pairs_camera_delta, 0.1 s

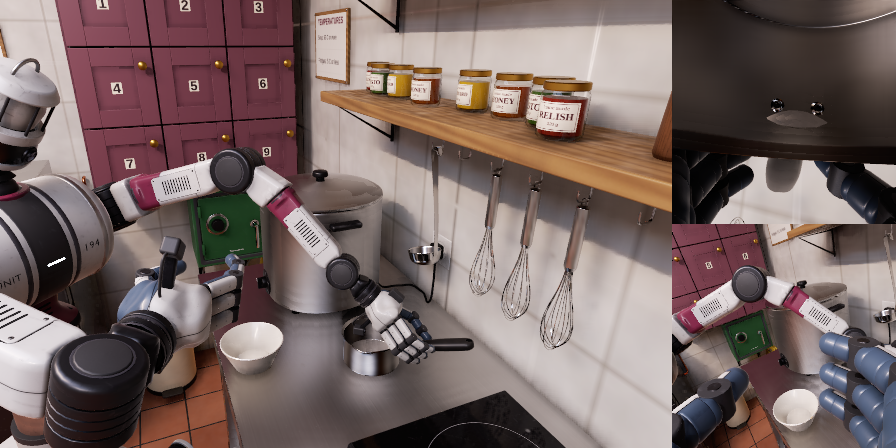R -173 65 586, 9 -31 95, 98 18 -3, 50, tips 0 -34 145, 23 33 147, 0 33 146, -23 33 147. L 188 260 979, 74 67 -1, 33 -35 88, 42, tips 0 30 145, 23 -29 147, 0 -29 147, -23 -29 147. Camera 675, 0 -93 -37

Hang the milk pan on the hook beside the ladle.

R: position x=+0 y=+0 z=+0 grip=+1 thumb thumb_x=+0 thumb_y=+0 thumb_z=+0 index index_x=+0 index_y=+0 index_z=+0 middle middle_x=+0 middle_y=+0 middle_z=+0 ring ring_x=+0 ring_y=+0 ring_z=+0 | L: position x=+0 y=+2 z=+2 rotation rx=+0.1 ry=+0.0 rz=+0.0 grip=-9 thumb thumb_x=+0 thumb_y=-4 thumb_z=+0 index index_x=+0 index_y=+5 index_z=+0 middle middle_x=+0 middle_y=+5 middle_z=+0 ring ring_x=+0 ring_y=+5 ring_z=+0
